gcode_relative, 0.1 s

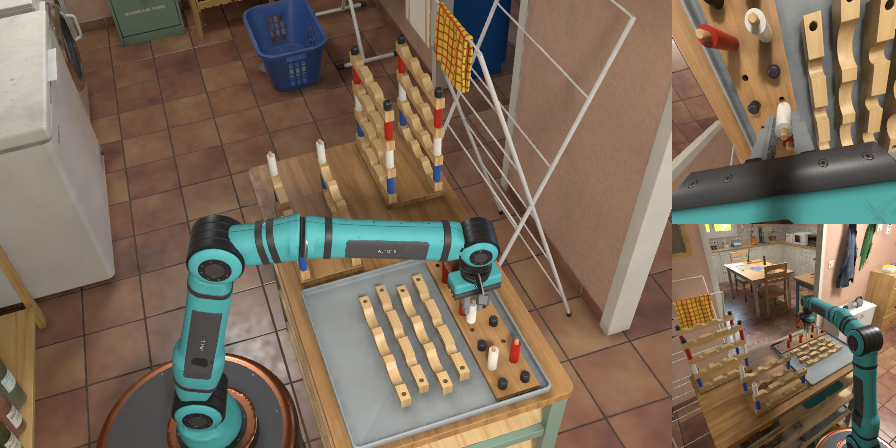R 772 51 949, 0 0 -100, -95 -32 0, 21. Base. Camera 610 -987 2300, -9 70 -71, 100 4 -8

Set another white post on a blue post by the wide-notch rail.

G91 G1 X-13.0 Y5.7 Z16.0 A0.0 B0.0 C0.0 S0.0
